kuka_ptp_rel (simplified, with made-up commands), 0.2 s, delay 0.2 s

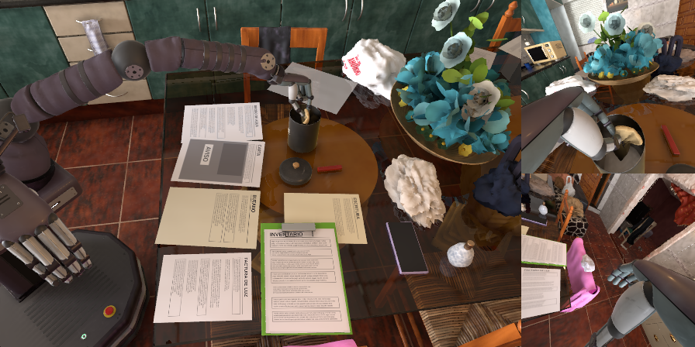R joints -33 20 14 99 -53 59 66, 562 49 416, 0 0 -100, 100 0 0, 114, tips 15 -24 137, 21 109 141, 4 109 141, -13 110 136, -28 111 118. L joints 44 50 -20 44 34 24 -4, 558 861 145, 45 -4 -89, -38 -91 -16, 0, tips 18 -27 140, 15 -43 141, 7 -37 69, -9 -35 60, -22 -34 54. Torso joints 518. Camera 1023 10 968, -39 51 -77, 79 61 0

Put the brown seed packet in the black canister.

L: PTP_REL {A1 0.10, A2 0.14, A3 0.15, A4 -0.01, A5 0.04, A6 -0.14, A7 -0.13}
L: SET_thumb({thumb_x 0.3, thumb_y 6.3, thumb_z 1.1})
L: SET_index({index_x -0.9, index_y -13.8, index_z 2.3})
L: SET_middle({middle_x 0.1, middle_y 0.5, middle_z 2.4})
L: SET_ring({ring_x 0.0, ring_y 1.5, ring_z 4.1})
L: SET_little({little_x 0.5, little_y 2.0, little_z 4.3})
